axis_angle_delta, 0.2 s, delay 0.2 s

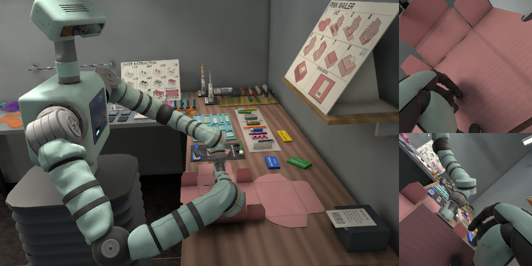R 461 -141 116, 8 49 -87, 13 86 50, 29, tips 13 11 91, 13 68 91, 5 37 63. L 465 49 -2, 0 0 -100, -13 99 0, 28, tips 13 -11 90, 13 -67 91, 5 -37 62. Base. Camera 373 -977 688, 3 92 -40, 100 -5 -6

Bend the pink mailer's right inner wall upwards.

right position: 0.2 5.7 0.7; rotation: 0.99 0.10 -0.05 0.3; gripper: 2.8; thumb: -0.1 0.1 0.0; index: 0.0 0.0 0.1; middle: 0.0 0.0 0.0
left position: 0.0 0.1 -0.5; rotation: -0.21 0.79 -0.58 0.2; gripper: 2.9; thumb: -0.1 0.1 0.0; index: 0.0 -0.1 0.2; middle: 0.0 0.0 0.0
base: 0.0 0.0 0.0
